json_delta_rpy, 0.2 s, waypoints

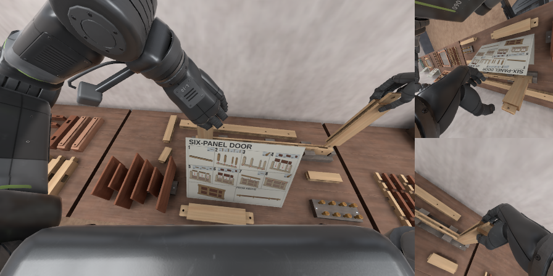R 420 -577 360, -5 8 -100, 100 -5 -6, 22, tips 15 27 124, 21 65 125, 4 65 125, -13 65 122, -28 62 109. L 317 15 443, 72 -10 -68, 58 63 52, 64, tips 15 -7 124, 21 -86 125, 4 -87 125, -13 -86 122, -27 -89 109. Base. Head 0 55. Camera 63 -2 674, 57 0 -82, 0 -100 0

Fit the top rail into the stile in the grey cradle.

{"right": {"position": {"x": -0.5, "y": -0.5, "z": -10.0}, "rotation": {"roll": -0.7, "pitch": -0.5, "yaw": 0.3}, "grip": 0.08, "thumb": {"thumb_x": 0.7, "thumb_y": 26.7, "thumb_z": -9.8}, "index": {"index_x": -0.6, "index_y": -15.5, "index_z": -5.2}, "middle": {"middle_x": 0.4, "middle_y": -7.5, "middle_z": -2.6}, "ring": {"ring_x": 0.6, "ring_y": -4.4, "ring_z": -1.1}}, "left": {"position": {"x": 0.2, "y": 0.4, "z": 0.0}, "thumb": {"thumb_x": 0.1, "thumb_y": -0.1, "thumb_z": 0.0}, "index": {"index_x": 0.0, "index_y": 0.2, "index_z": 0.0}, "middle": {"middle_x": 0.0, "middle_y": -0.2, "middle_z": -0.2}, "ring": {"ring_x": 0.0, "ring_y": -0.2, "ring_z": 0.0}, "little": {"little_x": -0.4, "little_y": -0.6, "little_z": -0.2}}, "base": {"forward": 0.0, "left": -0.1, "turn_left": 0.0}}
